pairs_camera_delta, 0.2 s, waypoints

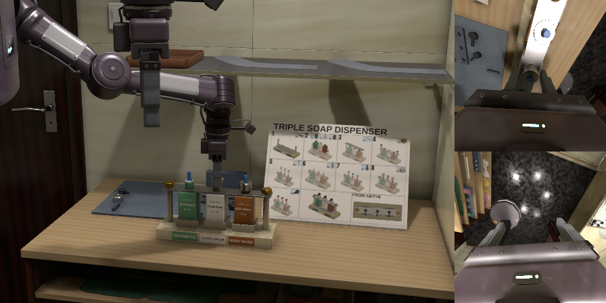R -105 -59 868, -1 96 28, 16 28 -95, 110. L -27 77 1736, -2 96 27, 0 27 -96, 41. Base. Camera 721, 1 -96 -28

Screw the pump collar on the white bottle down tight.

R: position x=+0 y=+0 z=+0 | L: position x=+0 y=+0 z=+1 rotation rx=+0.0 ry=+0.1 rz=+0.0 grip=-13 | base forward=+0 left=+0 turn_left=+0.0
